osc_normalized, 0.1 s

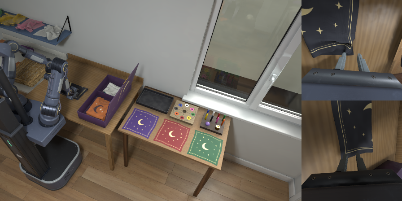R 399 -142 75, 55 14 -82, 83 -2 56, 24. L 410 133 81, -19 0 -98, -98 3 19, 32. Base. Camera -639 -1207 1564, 64 21 -74, 39 -92 7

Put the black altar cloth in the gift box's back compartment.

[-0.015, 0.001, 0.018, 0.013, 0.037, -0.021, 0.50, 0.013, -0.001, 0.021, -0.010, -0.006, -0.041, 0.35, 0.000, 0.000, 0.000]
